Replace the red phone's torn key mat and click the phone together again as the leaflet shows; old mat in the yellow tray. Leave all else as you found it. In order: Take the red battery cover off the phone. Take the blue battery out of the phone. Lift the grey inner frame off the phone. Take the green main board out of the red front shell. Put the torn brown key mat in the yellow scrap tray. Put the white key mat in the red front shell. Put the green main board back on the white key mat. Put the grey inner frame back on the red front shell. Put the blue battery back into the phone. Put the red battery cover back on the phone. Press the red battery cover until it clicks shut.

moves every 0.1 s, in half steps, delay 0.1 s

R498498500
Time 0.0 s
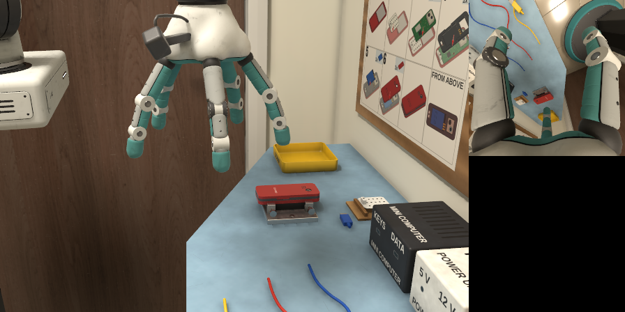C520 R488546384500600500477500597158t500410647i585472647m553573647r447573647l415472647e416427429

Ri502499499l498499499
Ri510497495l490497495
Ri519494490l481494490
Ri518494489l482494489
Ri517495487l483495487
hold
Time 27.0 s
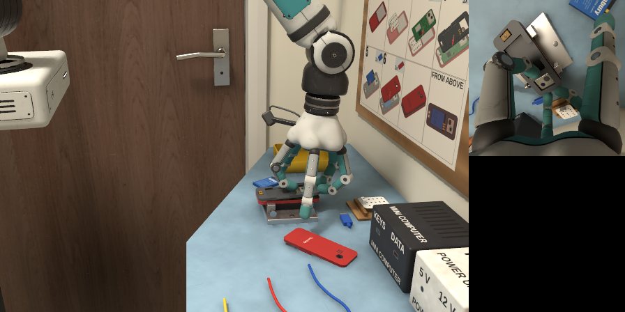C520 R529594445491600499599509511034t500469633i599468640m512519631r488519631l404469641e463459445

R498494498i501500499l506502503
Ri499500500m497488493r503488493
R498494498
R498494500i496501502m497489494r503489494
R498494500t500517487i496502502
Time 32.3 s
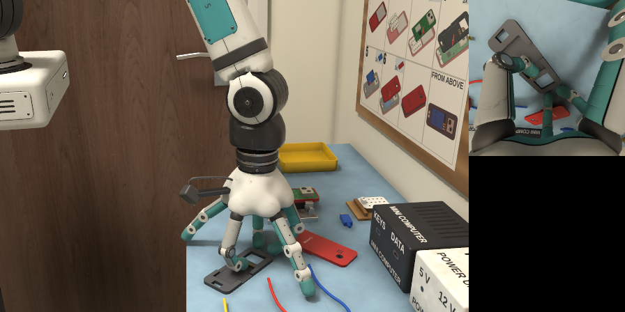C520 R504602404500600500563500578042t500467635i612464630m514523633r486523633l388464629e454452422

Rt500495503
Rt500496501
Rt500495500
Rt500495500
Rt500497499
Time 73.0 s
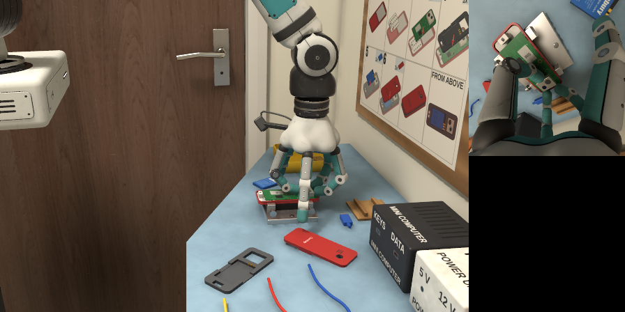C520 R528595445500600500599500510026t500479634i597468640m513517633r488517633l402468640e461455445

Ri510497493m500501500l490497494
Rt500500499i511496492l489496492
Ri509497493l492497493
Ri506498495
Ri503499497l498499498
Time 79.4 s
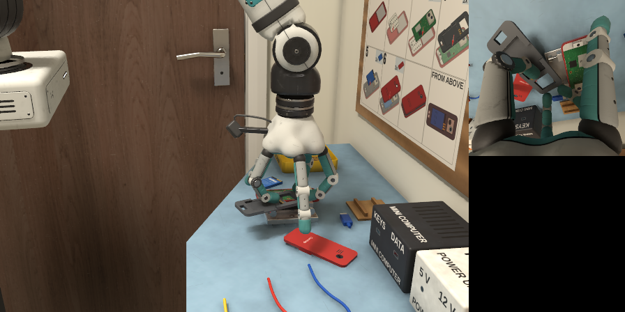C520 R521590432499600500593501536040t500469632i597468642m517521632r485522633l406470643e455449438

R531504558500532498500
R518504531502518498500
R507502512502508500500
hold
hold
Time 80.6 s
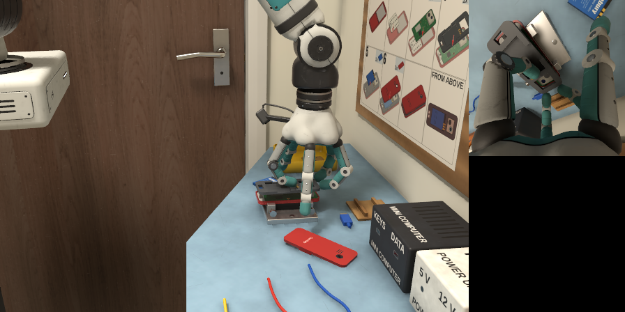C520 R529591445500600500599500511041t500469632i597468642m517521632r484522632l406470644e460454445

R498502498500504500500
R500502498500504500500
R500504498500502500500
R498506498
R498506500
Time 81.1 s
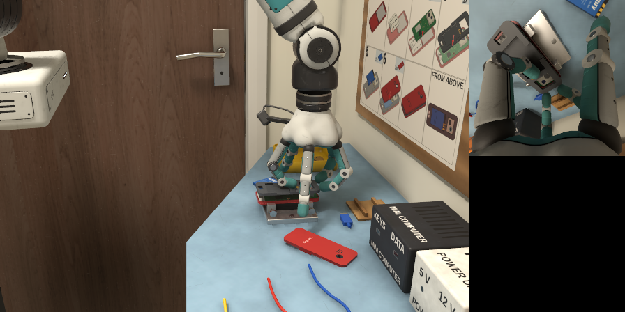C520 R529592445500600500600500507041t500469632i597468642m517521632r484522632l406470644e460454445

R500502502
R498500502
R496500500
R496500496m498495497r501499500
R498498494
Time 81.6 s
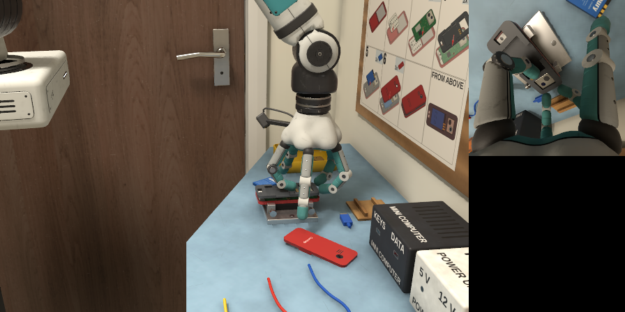C520 R529593445500600500600500507041t500469632i597468642m517521632r483521632l406470644e461455445

R500498496
R502500498
R502502500500504500500
R500502500500506500500
R496502500
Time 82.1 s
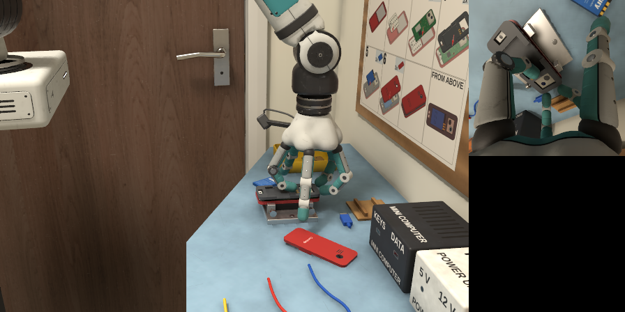C520 R529594445500600500600500506041t500469632i597468642m517521632r484521633l406470644e461455445

hold
R496500500500494500500m498496498r501498499
R498498500500488500500
hold
R500500498
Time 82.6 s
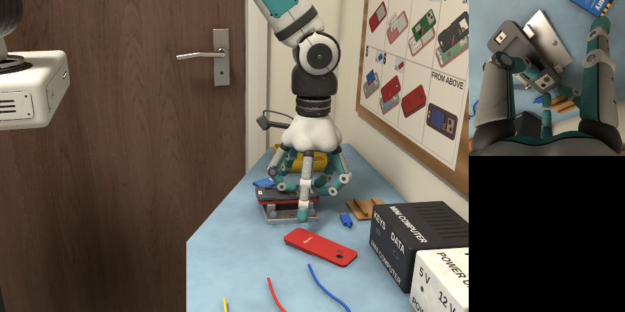C520 R529594445500600500600500509040t500469632i597468642m517521632r484521633l406470644e461455445

R500500498502504500500
R498498498502508500500
hold
R498498498500500500500
hold
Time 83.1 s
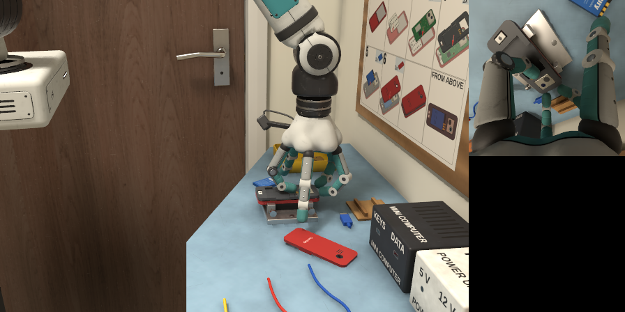C520 R529594445500600500600500506040t500469632i597468642m517521632r484521633l406470644e461456445

Rt500503499r501497498
hold
hold
Rt500502499i501500499m499498499r501499499
Rt500500499i501500500m500501500r500500501
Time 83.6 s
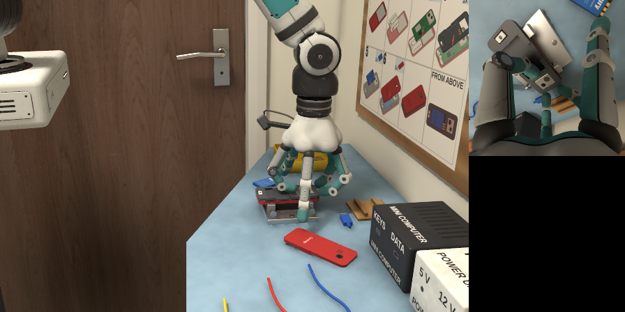C520 R529594445500600500600500507040t500469633i597468642m516521632r483521632l406470644e461456445

Rt500500501r500501500
Rt500499500i502499499m501501500r499501500
Rt500497504i505498497m503503500r498504500l496499497
Rt500497504m503504500r497504500
Rt500498502i507498495m503504502r497504502l489496493
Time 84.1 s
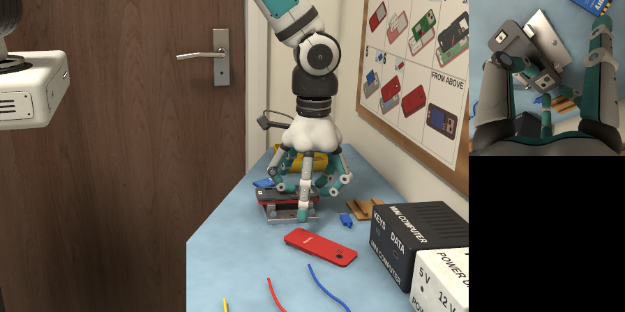C520 R529594445500600500600500507045t500467634i599468641m518523632r482523633l405469642e461456445

Ri507498494
Rr499502501
Rt500498500l498500498
Rm500501500
Rt500498499
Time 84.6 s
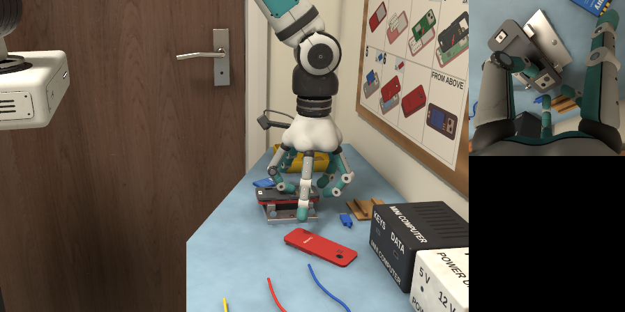C520 R529594445500600500600500507051t500466634i602467638m520526634r480527634l397466637e461456445

Rt500499499l499499499
Rt500500498l499499499
Rt500501500i507498495
R498496500t500497506i507498494m502503504r499503504l490497492
R498492500t500495509i506498495m503505507r497505507l491497492
R498488500t500496507l493498494
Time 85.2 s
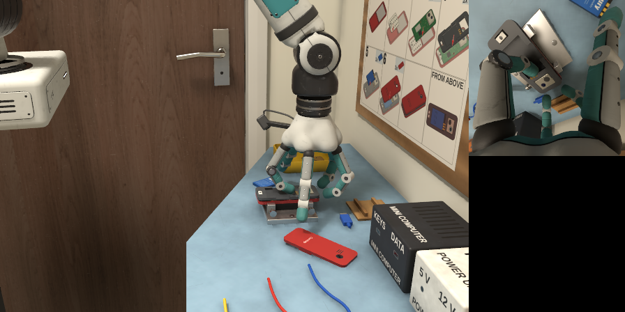C520 R529594445500600500600500507054t500465636i605466636m521528637r479529637l395466636e461456445

R494488498500498500500t500495504l494498495
R492490498500496500500t500496501i504499497
R492490498500494498500t500497500i504499497
R492496500500494498500t500501499i504499497
R494506500t500501500i504499496
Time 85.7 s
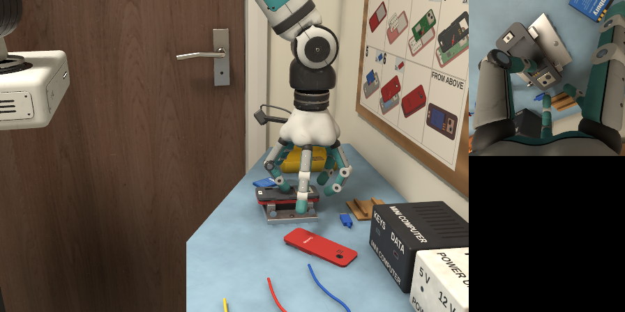C520 R528591445500600500599500510063t500460641i609465633m523532641r477532641l388463630e459453445

R498512500
R498514498i503499497
R498516498t500499501
R500518498
R500518500
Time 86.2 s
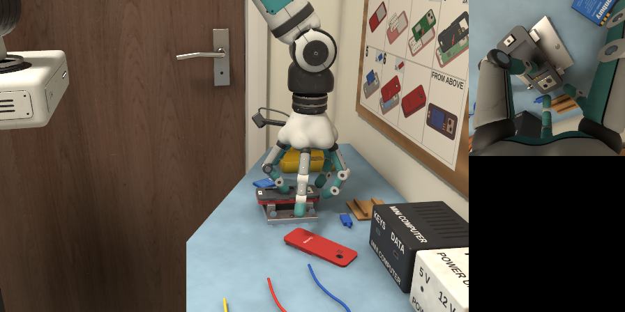C520 R527593445499600500599501511061t500463639i613464629m523532641r477532641l388463630e460454445

hold
R500516498t500497504
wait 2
R500510500t500502498m498497496r502497496
R500500500t500504495m497496494r503496494
R500486500m497496494r503496494
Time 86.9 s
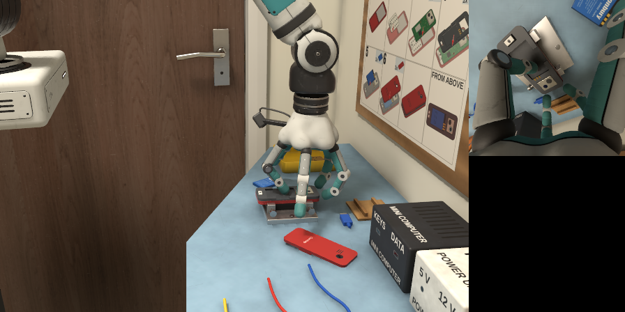C520 R527593445498600500599502511060t500463639i613464629m523531640r477531640l388463630e461455445

R498470500500496496500t500503497m498497495r502497495
R494472502500490498500
R492484508500482498500t500501498
R491492513500472500500t500501501i499500501m498498498r502497498l501500500
R489496517500462500500t500498502i500499500m499500500r500499500l499500499
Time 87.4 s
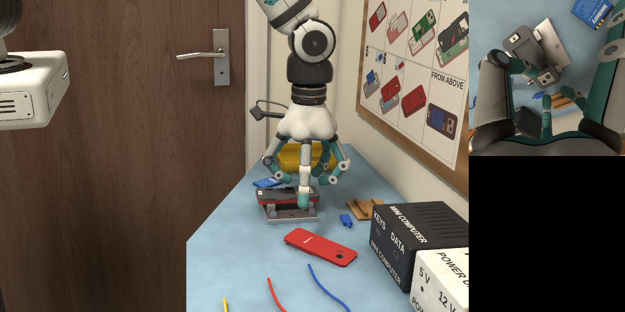C520 R527589446500600500598500518049t500467634i613464629m519526633r481526633l388463630e458451446

R485498521502452500500t500501500m499499500r501499500l499500499
R483500525502444500500t500501498m501501501r499501501
R482498529500434500500
R478498533500428500500i500501500
R476498535500424500500
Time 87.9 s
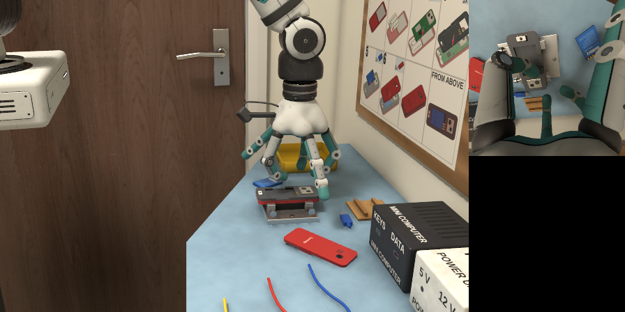C520 R524589452500600500579500561047t500468633i613463629m519526633r481525633l387464629e456450448

R476500537500420500500
R476498535500418500500i502499497
R476498535500418500500
R476498535500422500500
R478500535500426500500
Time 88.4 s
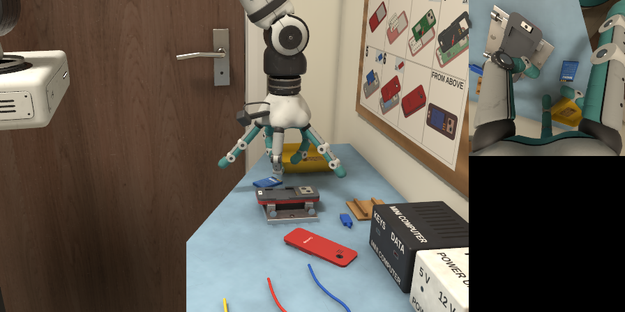C520 R518589462500600500518500598048t500468633i610464632m519526633r481526633l387464629e453447453

R480498529500432500500i504499496
R481498525502438500500
R485502523502448500500
R487510519500458500500
R489520513500468500500
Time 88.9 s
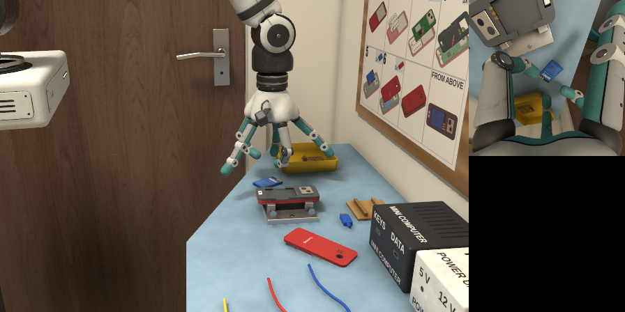C520 R513589471500600500459500591048t500468633i610464632m519526633r481526633l387464629e451446457

R492528508500476500500
R496524504500486500500
R496516502
R498508498
R498502498
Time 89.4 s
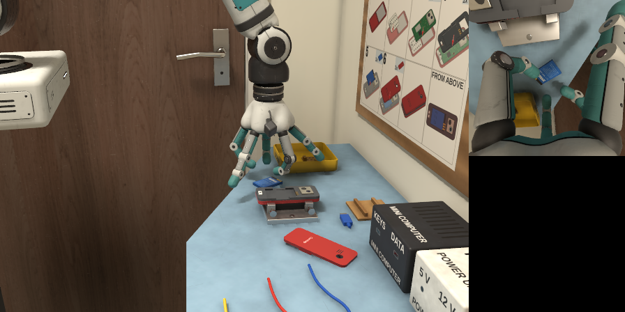C520 R511595473500600500442500582048t500468633i610464632m519526633r481526633l387464629e454449460

hold
hold
hold
R498502498
R498506498
R500514498
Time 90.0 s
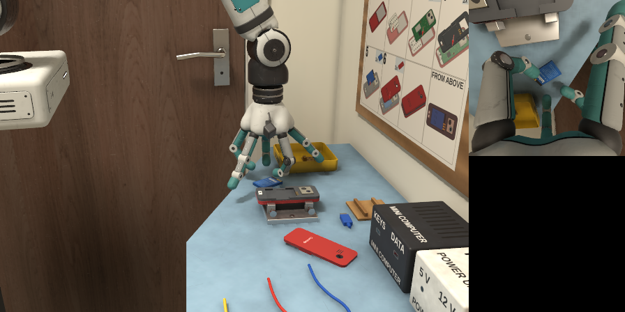C520 R511596473500600500442500582048t500468633i610464632m519526633r481526633l387464629e454449460

R500518498
R500520498
R498520498
R498516498
R500508498
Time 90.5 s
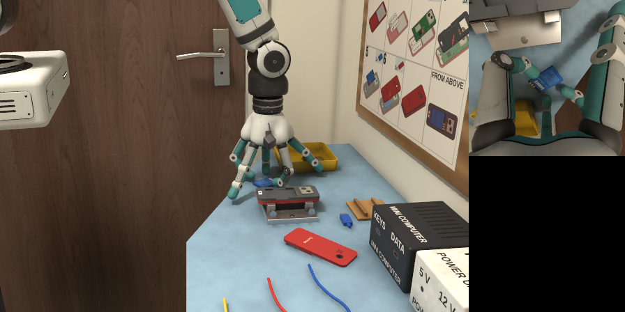C520 R511601473500600500442500582048t500468633i610464632m519526633r481526633l387464629e457453460

R500502498
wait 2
Rt500503500i503499497m498497500r502498500
Rt500504500m497496500r503496500
Rm497496500r503496500
Rm497496500r503496500
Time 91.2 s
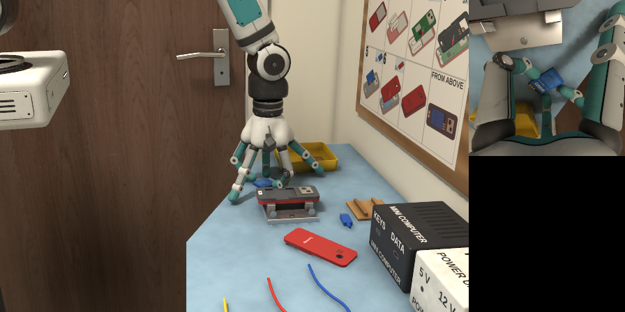C520 R511602473500600500442500582043t500471633i610464632m517524633r482524633l387464629e458453460

Rt500503500m497496500r503496500
Rt500506500m497496500r503496500
Rm497496500r503496500
Rt500501499m499498499r501499499
Rt500503497i501500499m498496497r502496497l503501503
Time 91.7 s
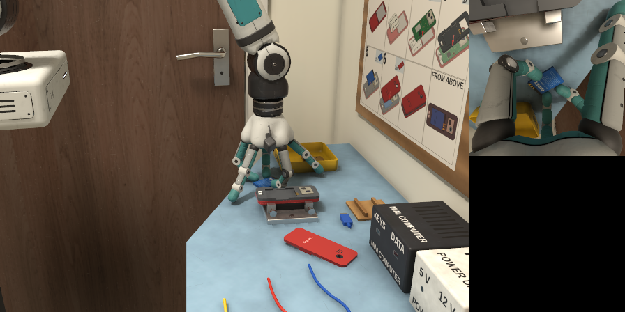C520 R512602473500600500442500582034t500474634i610464632m514520634r486520634l387464629e458453460

Rt500504496i497501503m498495496r502496496l506502505
Ri494502505m498496497l506502505
Ri494502505m499496497l506502505
Ri494502504r501496498l506502505
Ri495501503l506502505
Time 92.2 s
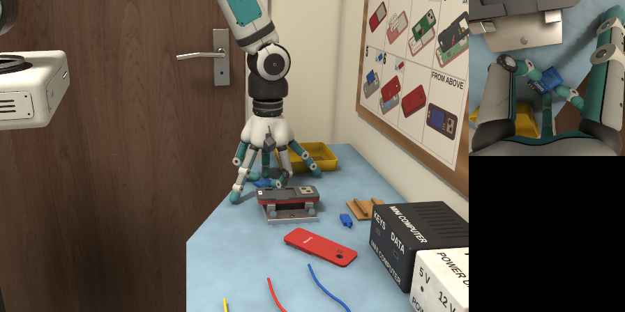C520 R511602473500600500442500582033t500474633i605466636m513520633r487520633l393466634e458453460

Ri496501503l506502504
R498496500i494502504r500496498l506502504
R498488500l507502504
R500476492502502500500i497501502m500496498l507502504
R503462480502508500500i497501502l507502504
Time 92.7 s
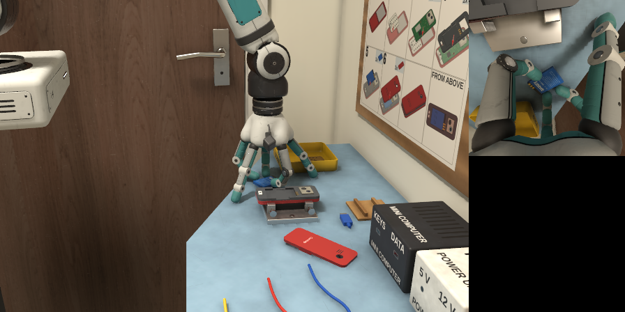C520 R511601473500600500442500582033t500474633i599468641m513519632r487519632l401468640e457453460

R507454452500524500500i497501502l506502503
R511456417500542500500
R516470395500552500500i499500500l504501502
R518486391500554502500
R515498411500544502500i499500500
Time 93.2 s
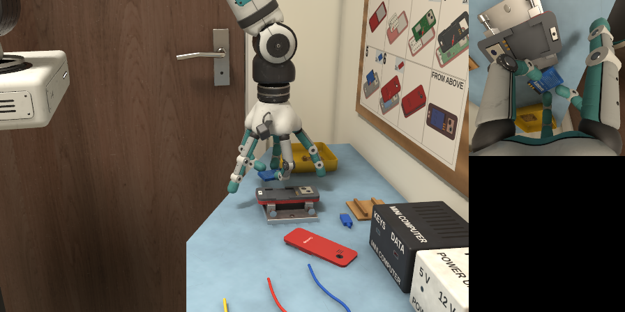C520 R514591458500600500467500594033t500474633i595469643m513519632r487519632l410471644e453447451

R507502446500526500500i497501501r499496498
R501502476498512498500
Ri496501502m501496498
hold
R500498500500500500500
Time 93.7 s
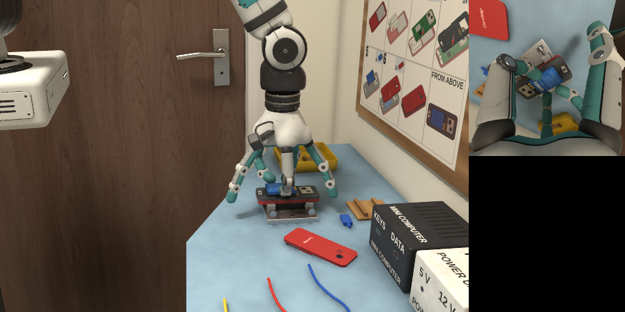C520 R516592445500600500489500599033t500473633i591470644m513519632r487519632l411471645e454448445

hold
hold
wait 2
R498500500500502500500
R498500502m502496499r498496499
R498500502498502500500
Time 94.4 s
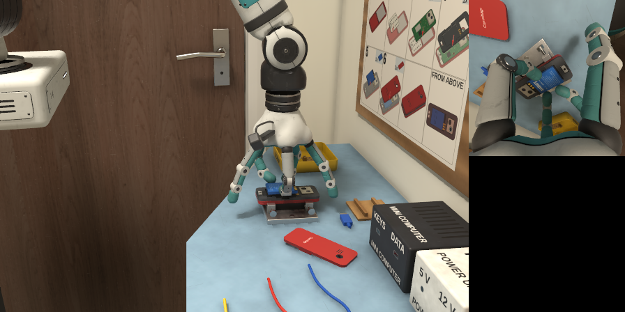C520 R516592445500600500490500599033t500473633i590471645m513519632r487519632l411471645e454448445

R498502500
R498504500500502500500
R498504500
R498504500
hold
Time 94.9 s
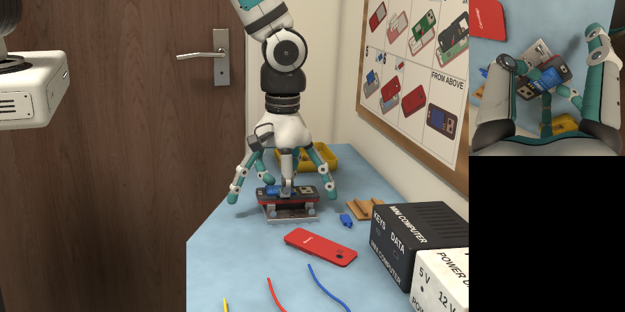C520 R516593445500600500491500600033t500473633i590471645m514519632r486519632l411471645e455449445

R498500498
R498500496
R500500496
R502498498
R502498500
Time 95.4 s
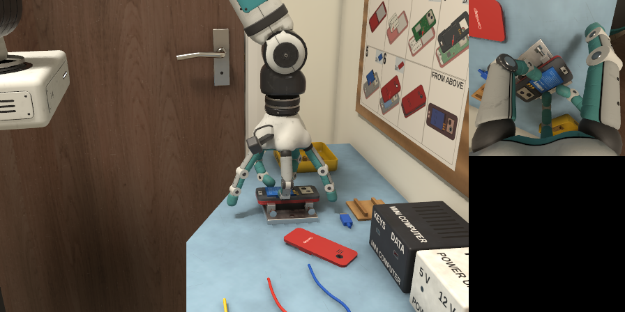C520 R516594445500600500491500600034t500473633i590471645m514519633r485519633l411471645e455449445

R500500502
R498500500
R498500498
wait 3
Rt500503498m500498499r500498499
Rt500500499m499500500r501500500
Rt500499500m500501500r500501500
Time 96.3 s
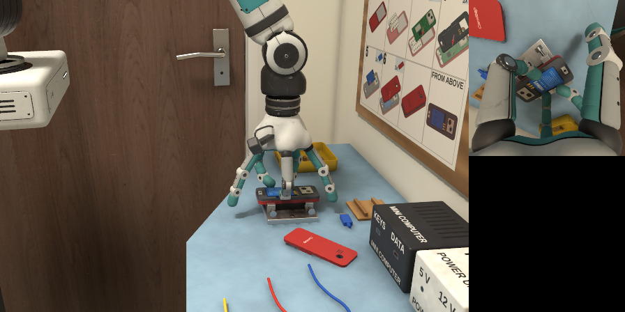C520 R516594445500600500491500600034t500473633i590471645m515519633r485519633l411471645e456449445

Rm501501500r499501500
Rt500498500m501501500
Rt500496500i510497494m503504500r497504500l489497494
Rt500498500i515495491m503504500l485495491
Rt500499500i515495490l485495491
